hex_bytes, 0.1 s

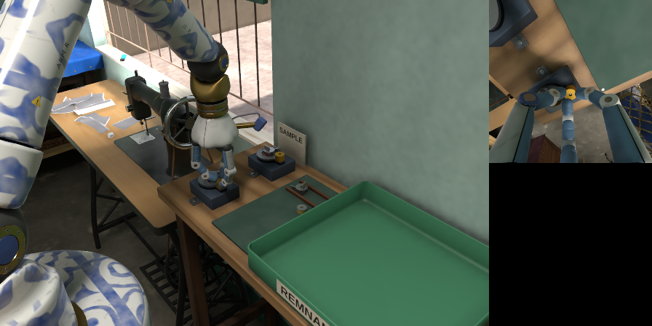R -79 526 794, 0 100 0, -40 0 -92, 13, tips 0 -16 146, 13 10 147, -11 1 143. Base. Camera 588, -3 53 85, 100 5 0

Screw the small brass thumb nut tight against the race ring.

800800800800800800FF68007EB80782A80B8157D782D81E800800800
